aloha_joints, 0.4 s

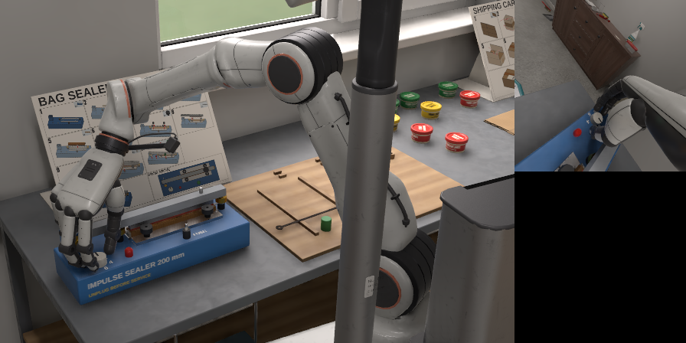R joints -29 26 92 16 84 -136, 467 384 86, 0 2 -100, -56 83 2, 37, tips 22 37 177, 34 95 178, 9 95 178, -14 57 91, -31 55 84. Torso joints 388. Base. Camera -729 631 887, 80 -39 -47, -43 -90 1
[-0.509, 0.449, 1.601, 0.283, 1.472, -2.377, 0.27, 0.022, 0.037, 0.177, 0.034, 0.095, 0.178, 0.009, 0.095, 0.178, -0.014, 0.057, 0.091, -0.031, 0.055, 0.084, 0.388, 0.000, 0.000, 0.000]

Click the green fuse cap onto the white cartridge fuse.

[-0.480, 0.380, 1.611, 0.255, 1.522, -2.345, 0.22, 0.022, 0.041, 0.176, 0.034, 0.093, 0.177, 0.009, 0.092, 0.177, -0.014, 0.057, 0.093, -0.030, 0.056, 0.084, 0.388, 0.000, 0.000, 0.000]
